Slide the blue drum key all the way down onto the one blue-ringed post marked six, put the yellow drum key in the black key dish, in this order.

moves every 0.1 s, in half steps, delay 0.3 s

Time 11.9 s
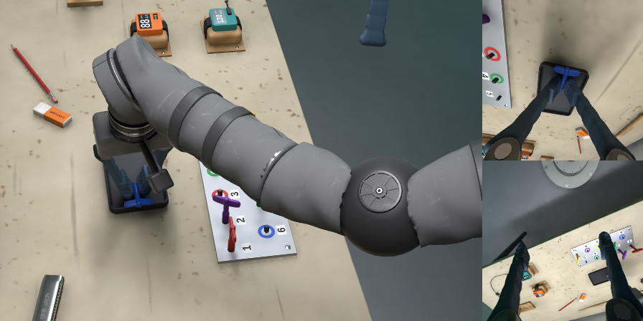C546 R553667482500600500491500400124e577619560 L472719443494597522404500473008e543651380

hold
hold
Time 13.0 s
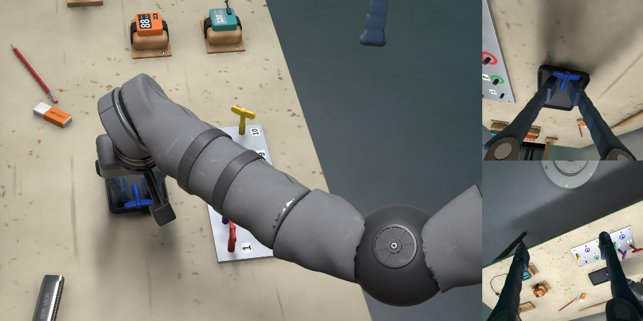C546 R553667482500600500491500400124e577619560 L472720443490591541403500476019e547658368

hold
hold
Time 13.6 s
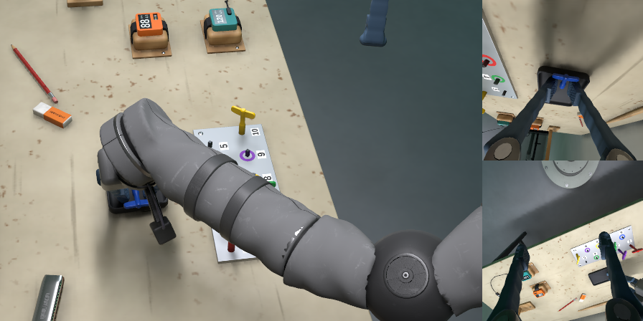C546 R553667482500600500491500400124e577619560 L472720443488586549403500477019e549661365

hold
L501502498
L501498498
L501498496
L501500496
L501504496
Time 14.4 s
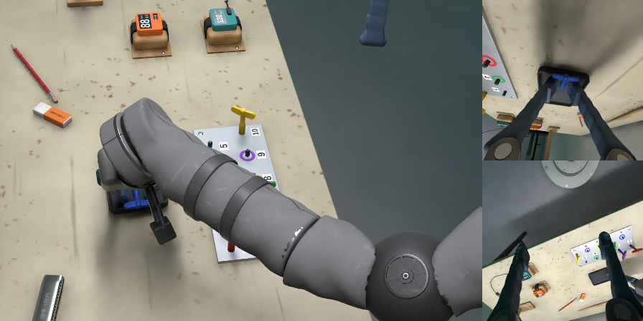C546 R553667482500600500491500400124e577619560 L472719443488587549403500476019e549661364

hold
hold
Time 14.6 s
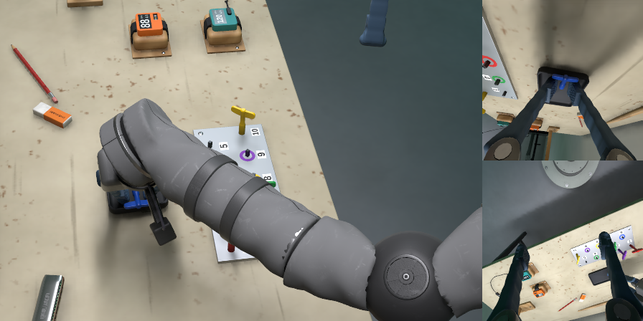C546 R553667482500600500491500400124e577619560 L472719442488587549403500476019e549661364

hold
hold
hold
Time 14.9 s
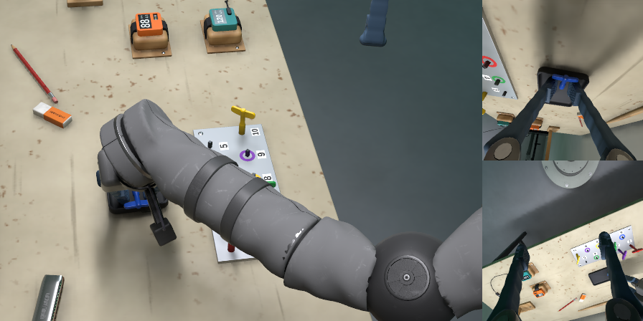C546 R553667482500600500491500400124e577619560 L472720442488586549403500476019e549661364

hold
hold
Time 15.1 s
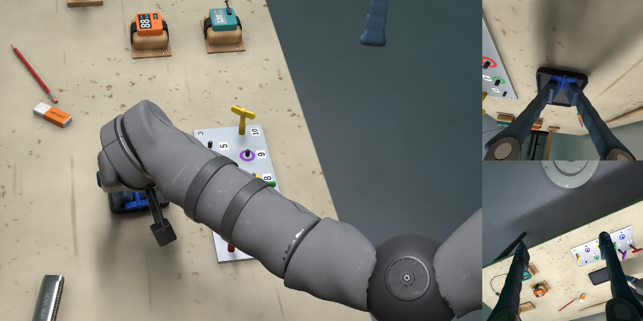C546 R553667482500600500491500400124e577619560 L472720442488586549403500477009e549661364

R504500524500504500500 L500492500
R507500552500510500500 L502480501497502500500
R513500587500518500500 L500474503489508504500
R517500611500522500500 L501474506478516508500
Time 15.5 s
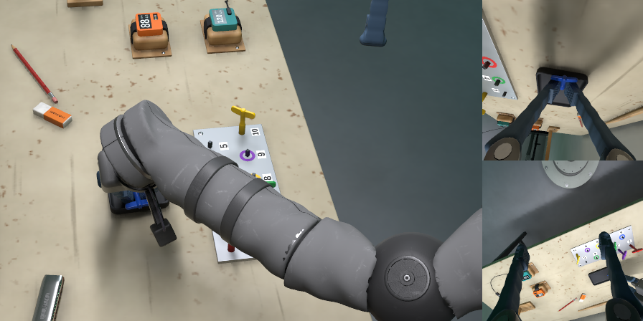C546 R553667482500600500491500400124e577619560 L472720442488586549403500476008e549661364

R518500619500524500500 L499484504468524511500
R518500616500524500500e598502573 L498490506463526511500
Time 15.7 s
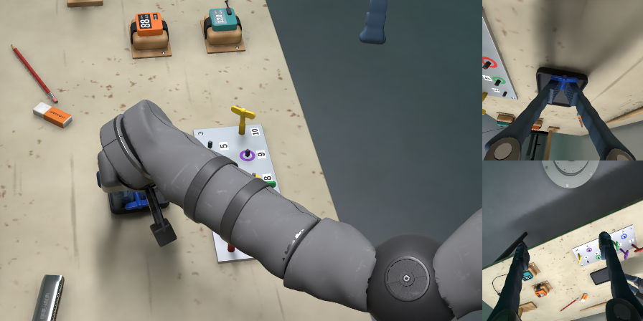C546 R553667485500600500490500401124e579619562 L472719442488587548403500477008e549661364

R517500595500520500500 L499494504460528512500
R512500571501516498500 L501496506460528512500
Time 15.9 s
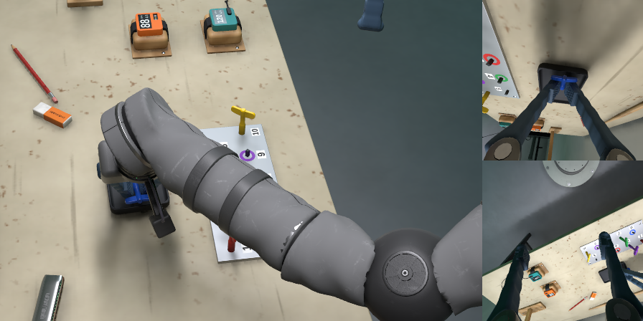C546 R554667493500600500484500401124e585619569 L472717443488588545402497480008e548659365

R506500543 L499496504462528513500
L499500507462528513500
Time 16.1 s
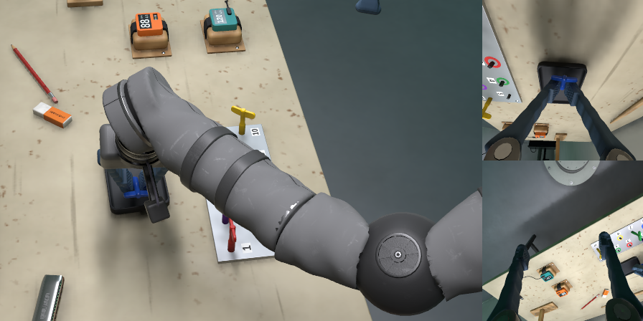C546 R556667502500600499478499403124e594619575 L472716443488592538401492487008e546657368

L498500506460528515500
L499500507459528513500
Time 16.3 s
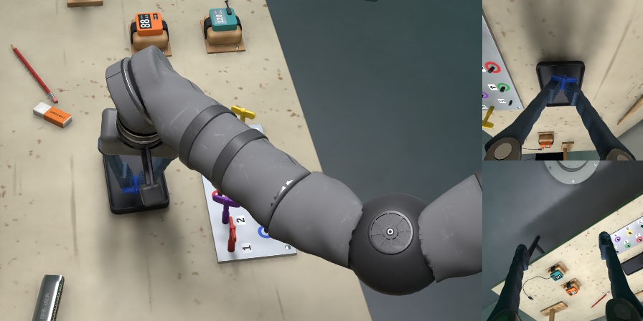C546 R557667509500600499473499404124e600619579 L472715443488595528401488496008e544654372

L498498506459528513500
L498498506462528513500
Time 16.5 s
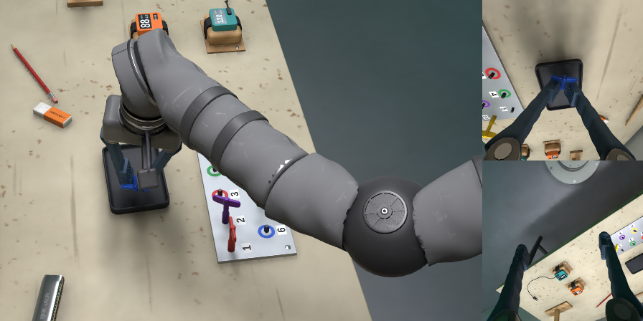C546 R557667511500600500471500404124e602619580 L472715444486597519401485505008e543652375

L498496509462528513500
L498498509462528513500
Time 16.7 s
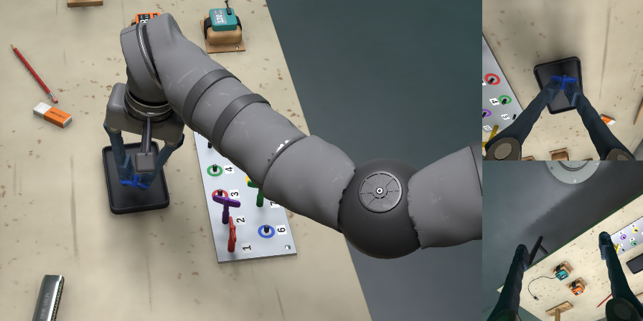C546 R557667512500600500471500404124e602619580 L472715445484598510403482515008e543651380

L498498509462528513500
L497498508462528513500
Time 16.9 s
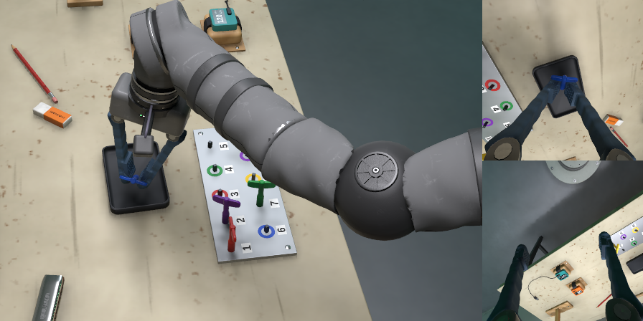C546 R557667512500600500471500404124e602619580 L472715445481598500405481524008e542649384

L497498508460528515500
L497498508460530515500
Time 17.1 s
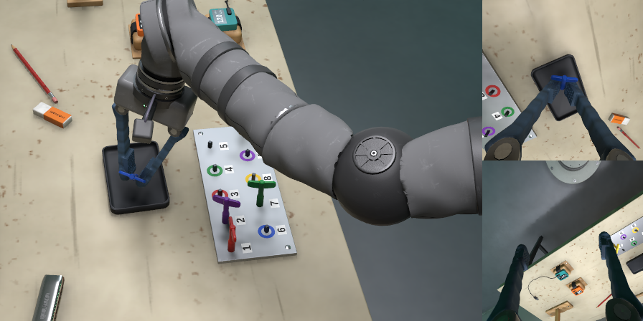C546 R557667511500600500471500404124e602619580 L472715446477597492408481533008e542648388

L498498509460528515500
L498496509462528513500
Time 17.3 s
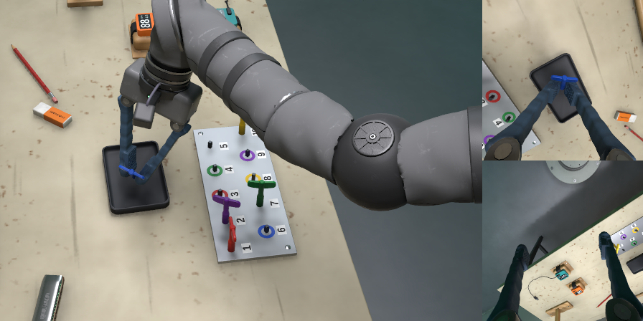C546 R557667512500600500471500404124e602619580 L472715446473595484411482542008e542648392

L498496509462528513500e509496543
L498496509460528512500
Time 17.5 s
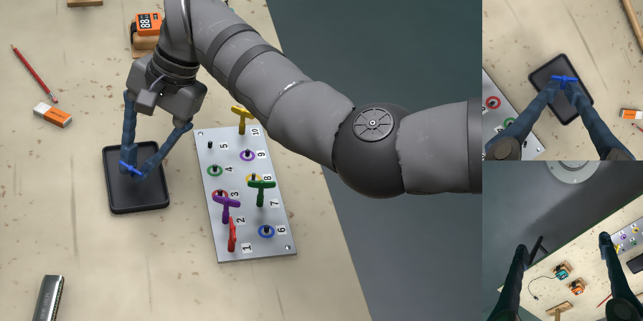C546 R557667512500600500471500404124e602619580 L471715447467591476416483551008e543647396

L498498509462528513500
L497498510462528513500
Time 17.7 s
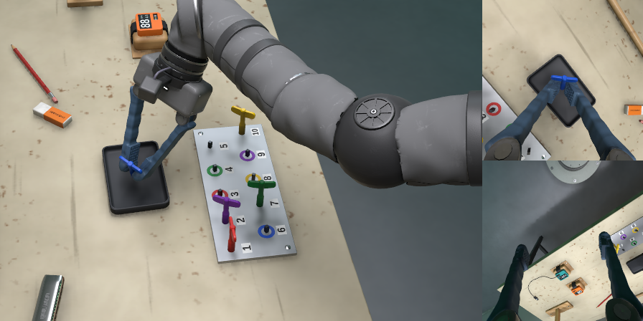C546 R557667511500600500471500404124e602619580 L471715447462587469421486559008e544647400

L497498510463528514500
L497500513466524511500
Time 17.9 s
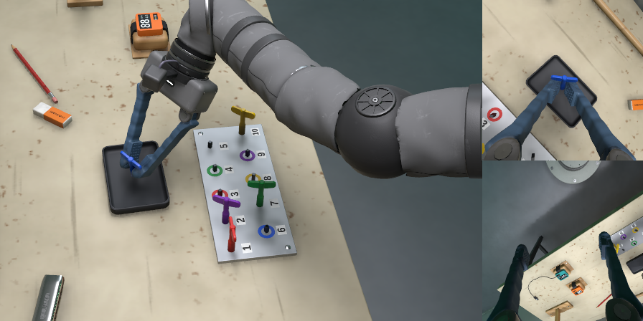C546 R557667511500600500471500404124e602619580 L471714448457582464426490567008e544647403

L498500512475518509500
hold
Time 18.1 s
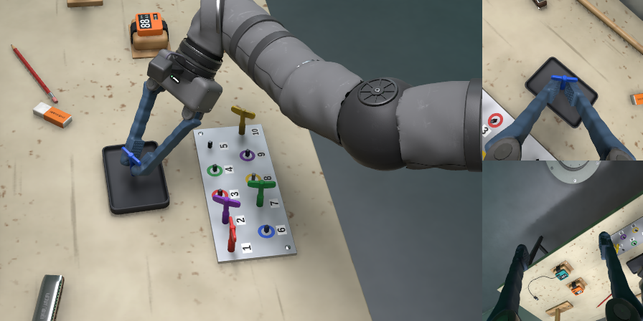C546 R557667512500600500471500404124e602619580 L471714449451577459432495573008e545648406

hold
hold
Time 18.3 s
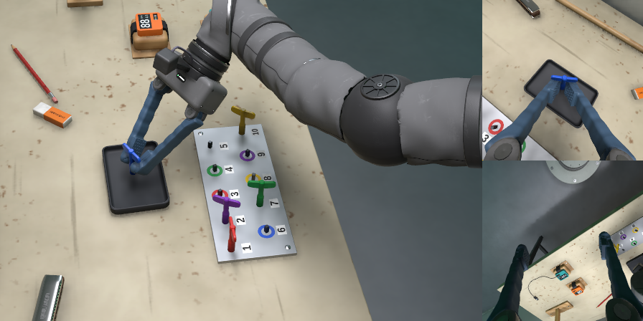C546 R557667511500600500471500404124e602619580 L470714450445570455437501578008e546648408

hold
L501514498501502496500
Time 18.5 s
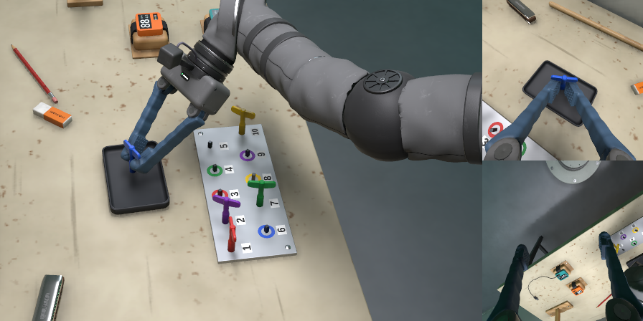C546 R557667512500600500471500404124e602619580 L470714451442567453440504580008e547649410

L501524498502502494500
L501530498
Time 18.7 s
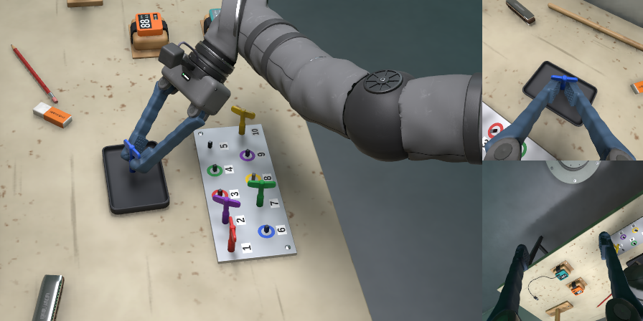C546 R557667512500600500471500404124e602619580 L470714451442566453441504580008e547649410

L500524500500502497500
L500516500
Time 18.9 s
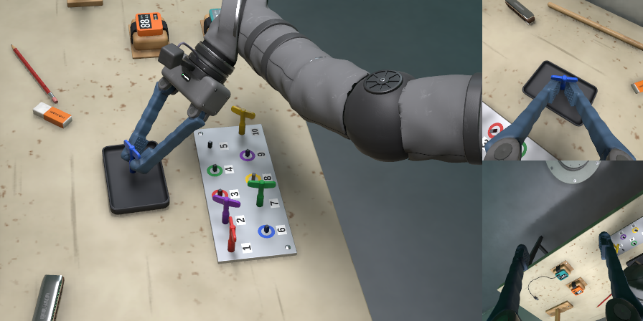C546 R557667511500600500471500404124e602619580 L470715451442567454441505581008e547649410

hold
L500506500
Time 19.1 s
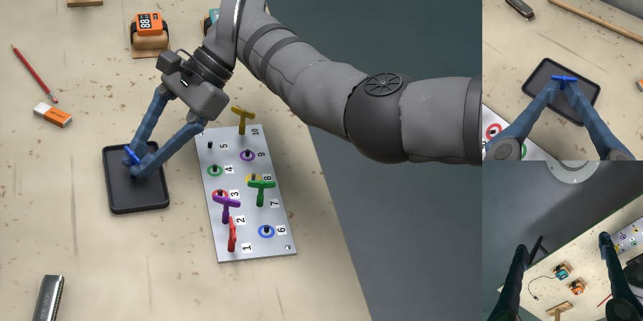C546 R557667511500600500471500404124e602619580 L470718450443568454441505581008e548650410

hold
hold
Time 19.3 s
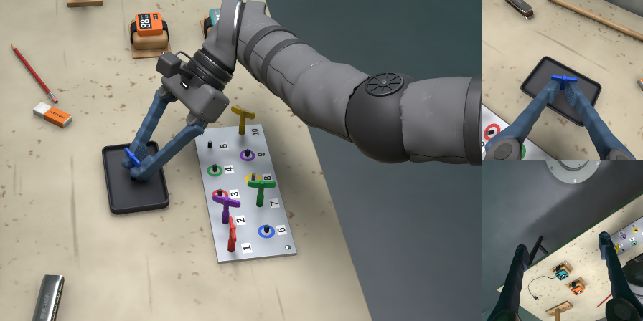C546 R557667512500600500471500404124e602619580 L470718450443568454442505581008e548651411

L500504500501500498500
L500504500501500498511
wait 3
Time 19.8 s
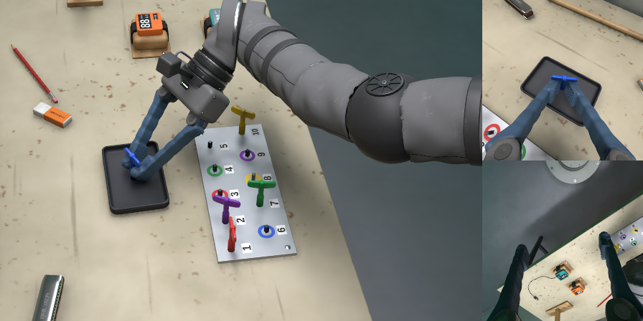C546 R557667511500600500471500404124e602619580 L470718450443568454442506581008e548651411

hold
hold
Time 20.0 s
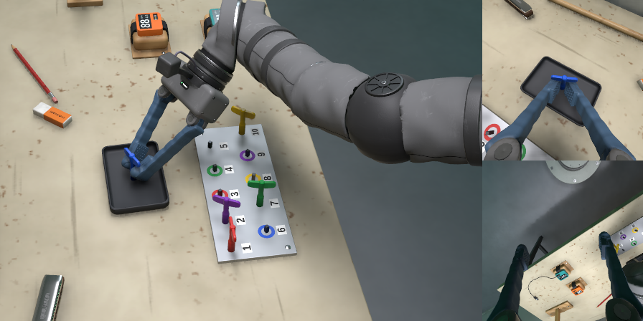C546 R557667511500600500471500404124e602619580 L470718451443568455442505581012e548651411

hold
hold
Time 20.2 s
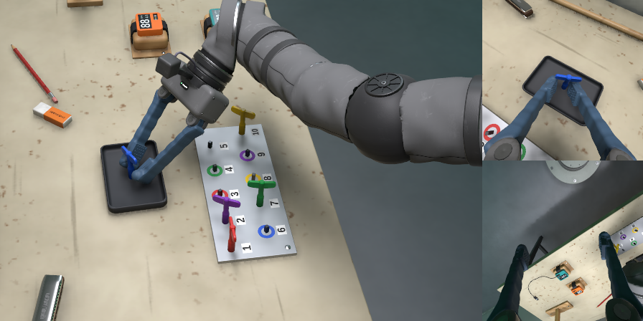C546 R557667511500600500471500404124e602619580 L470718450443568455442505581019e548651411

hold
hold
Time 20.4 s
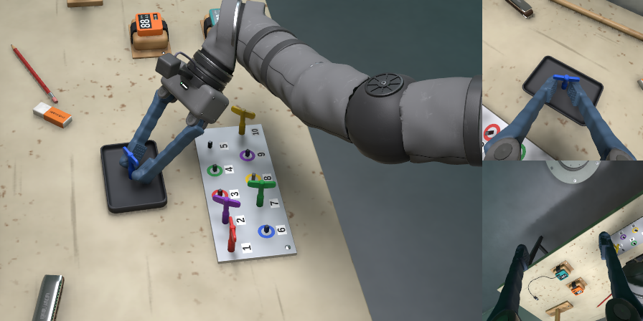C546 R557667511500600500471500404124e602619580 L470718450443568455442505581019e548651411

hold
hold
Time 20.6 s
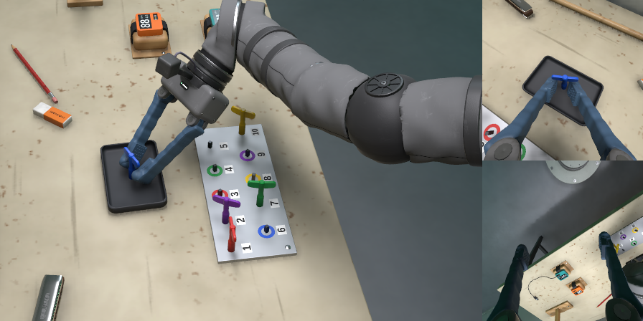C546 R557667511500600500471500404124e602619580 L470718450443568455442505581019e548651411

L505498504
L510494510
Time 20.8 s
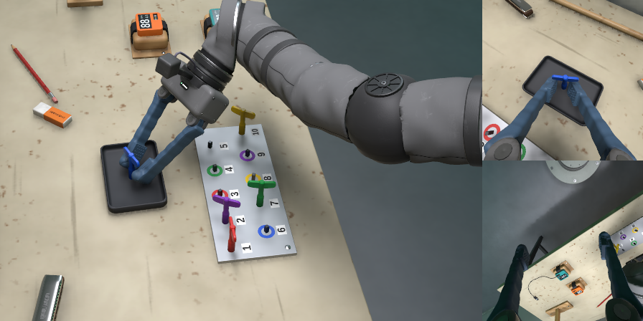C546 R557667511500600500471500404124e602619580 L470718450443568455442505581019e548651411

L518484519
L523474526
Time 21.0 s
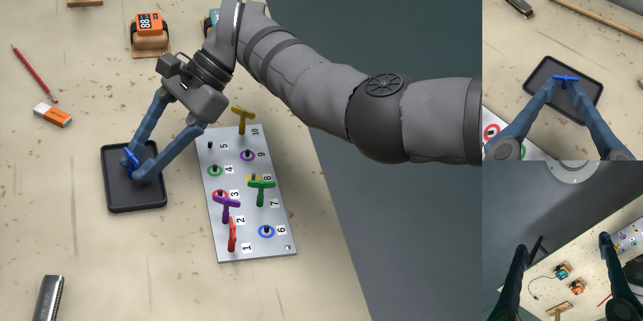C546 R557667511500600500471500404124e602619580 L470718450443568455442505581019e548651411

L526466528506494499500
L526464526511488499511
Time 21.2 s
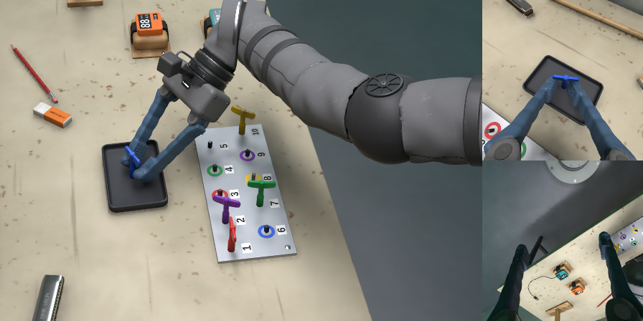C546 R557667511500600500471500404124e602619580 L471718451443568455442505581019e548651411

L519470518520478498500
L514478514525472497500
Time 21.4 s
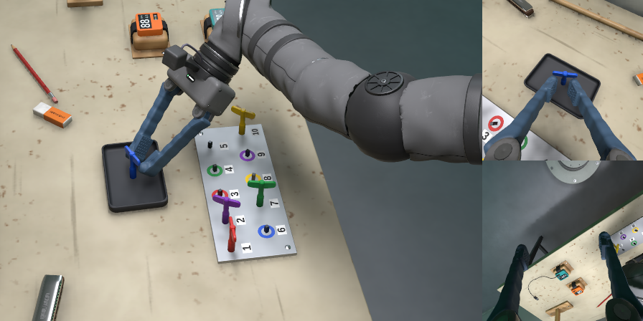C546 R557667512500600500471500404124e602619580 L473716453443569455442505581019e548650411

L509484507529466495500
L506486505531464496500e493480502
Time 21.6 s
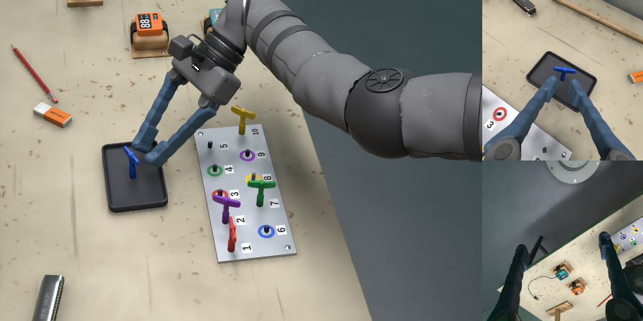C546 R557667512500600500471500404124e602619580 L475713455445570455439503579019e548649412

L505484504532462495500
L503484502532462495500
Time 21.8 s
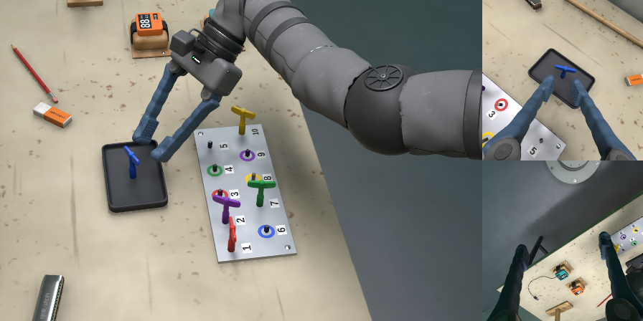C546 R557667511500600500471500404124e602619580 L476711456449574456433498574030e548648412

L503484502534464496500
L503484502534464496500
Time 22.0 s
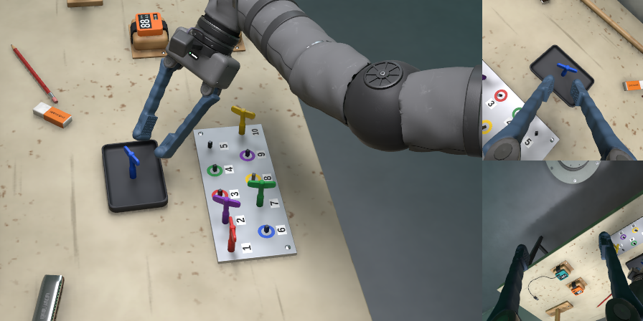C546 R557667511500600500471500404124e602619580 L477710457454578458426492567030e547647412

L502484501534464496500
L502484501532464495500
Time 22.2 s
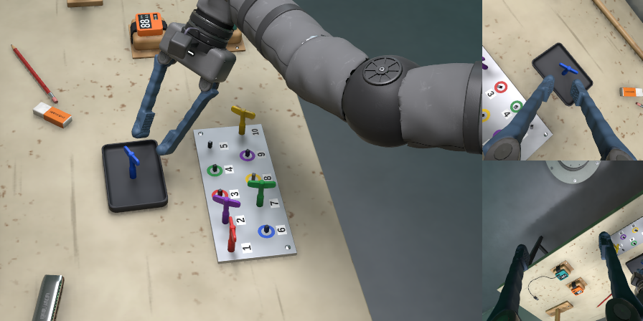C546 R557667511500600500471500404124e602619580 L477709457459582461419488558030e547645412

L502484501532464495500
L500484503532464495500
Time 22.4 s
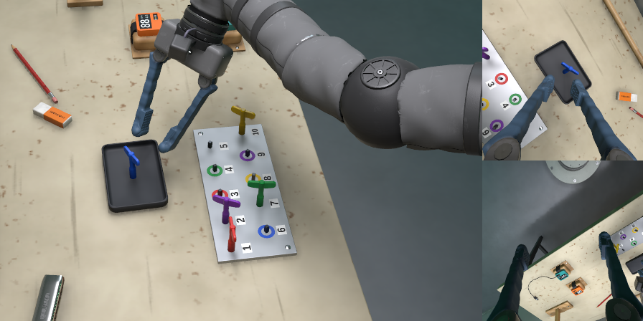C546 R557667511500600500471500404124e602619580 L477708457463586465414483548030e546644410

L499484502534462496500
L497486500534462496500
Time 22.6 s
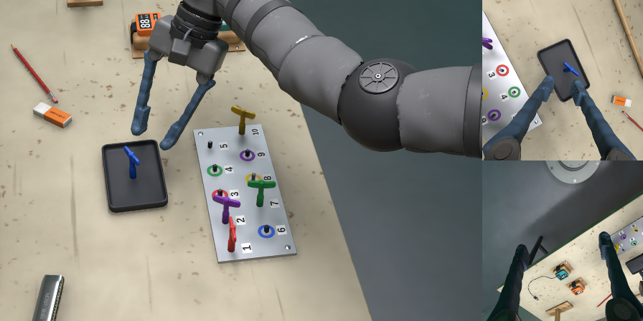C546 R557667511500600500471500404124e602619580 L477707457468590469409481538030e545644409

L495488496534464496500
L492488494532464495500
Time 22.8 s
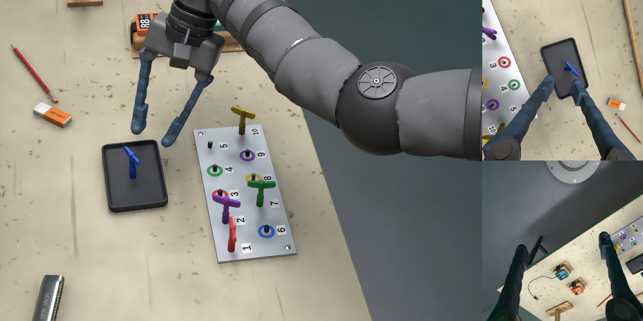C546 R557667512500600500471500404124e602619580 L477705457472592474406479527030e544643407

L491490493532464495500
L489492494534464496500
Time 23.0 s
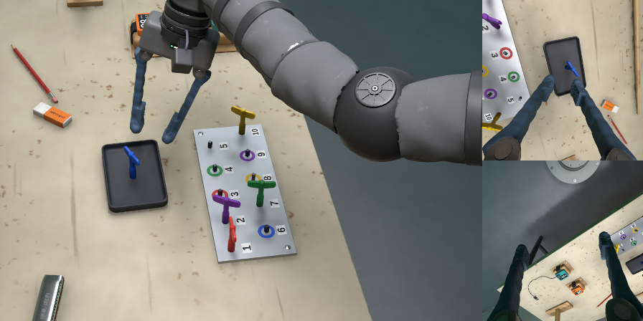C546 R557667512500600500471500404124e602619580 L477704458475595480404478515030e543643404

L488496493534464496500
L488498493534464496500
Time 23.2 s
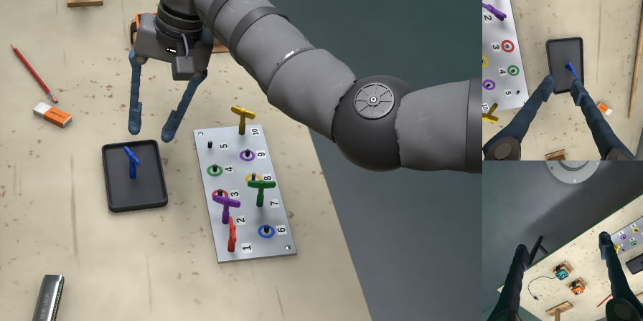C546 R557667511500600500471500404124e602619580 L477703457478597486402478503030e542643401

L488498493534464496500
L488498493534464496500
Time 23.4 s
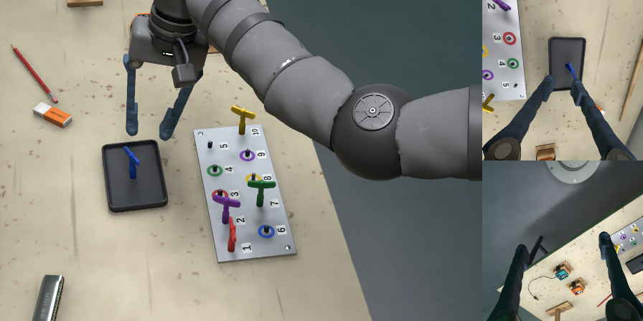C546 R557667512500600500471500404124e602619580 L476703457480598493403479491030e542643398

L486498492534464496500
L486500492532464495500
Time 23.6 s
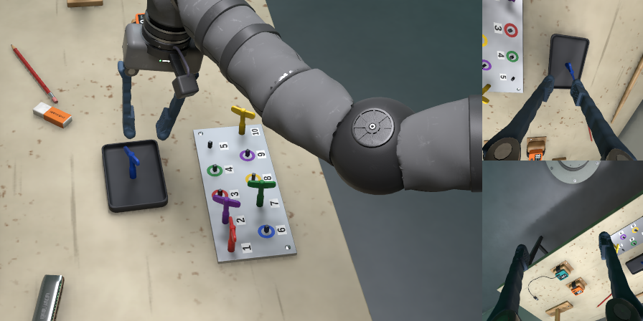C546 R557667511500600500471500404124e602619580 L475702456481598500404482480030e541644394

L486500492532464495500
L485502490531464496500
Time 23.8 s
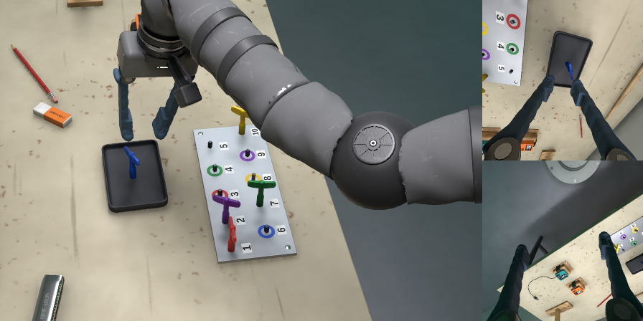C546 R557667511500600500471500404124e602619580 L474702455482598508406485469030e541646390

L482502488528468497500
L481504485524474499500
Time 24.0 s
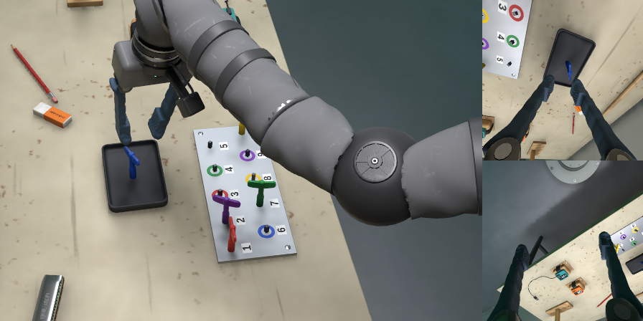C546 R557667512500600500471500404124e602619580 L473702455482597514410489458030e542647386

L484502488517484498500
hold
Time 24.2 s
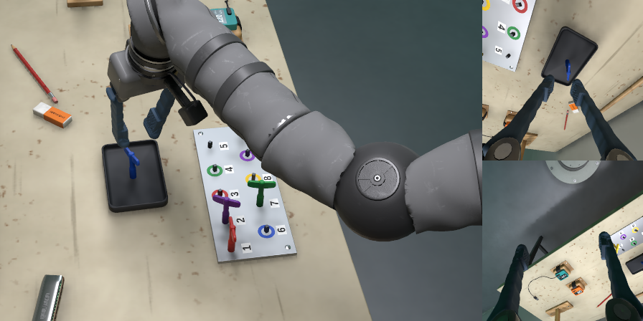C546 R557667511500600500471500404124e602619580 L472702454481596521414494449030e542649383

hold
hold
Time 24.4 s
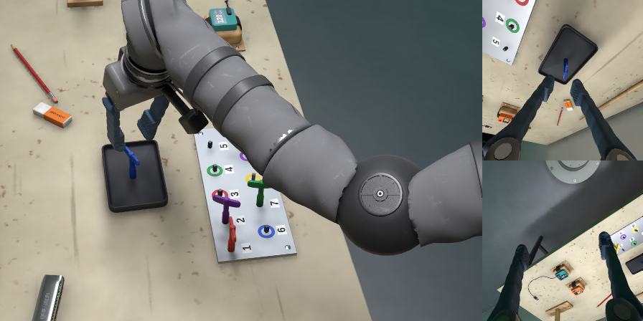C546 R557667512500600500471500404124e602619580 L470703453480595525418498443030e543651380

hold
L500518500
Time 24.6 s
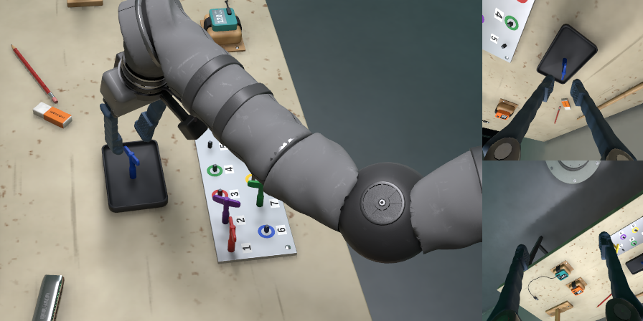C546 R557667512500600500471500404124e602619580 L469703452480594528419500441030e543652378

L499538502499502502500
L500550503
L500550503
